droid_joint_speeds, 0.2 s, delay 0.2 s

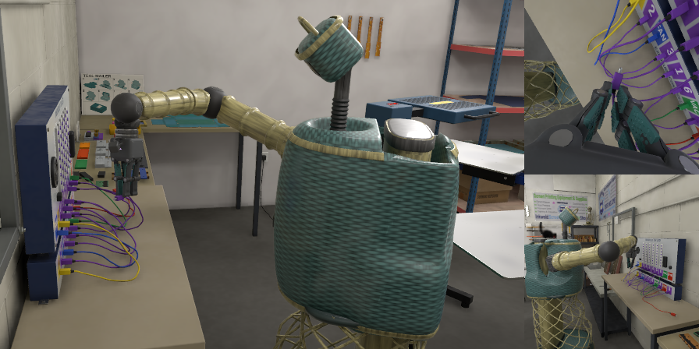R joints 105 33 92 111 -70 -84 10, 625 28 193, -6 19 -98, 93 -35 -12, 12. Torso joints 551. Base. Camera 46 1353 694, 14 -95 -30, -99 -16 5

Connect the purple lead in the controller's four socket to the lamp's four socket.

[0.00, 0.15, -0.10, -0.18, -0.10, 0.19, 0.90, 1.00, 0.000, 0.000, 0.000, 0.00]
